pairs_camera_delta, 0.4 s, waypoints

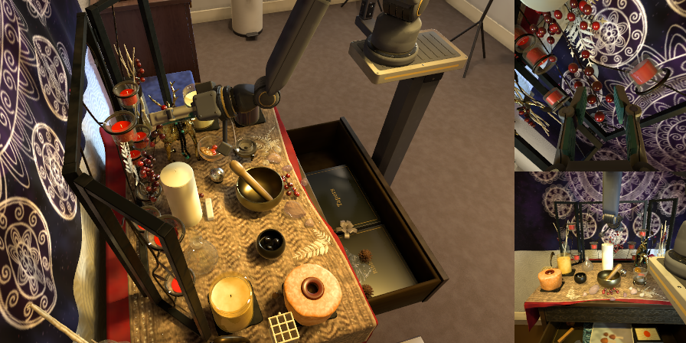R -199 -111 748, -96 20 19, -16 14 -98, 37. Camera 784, 0 -64 -77

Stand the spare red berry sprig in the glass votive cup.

position x=-16 y=+37 z=+32 rotation rx=-0.3 ry=+0.2 rz=-0.1 grip=-13
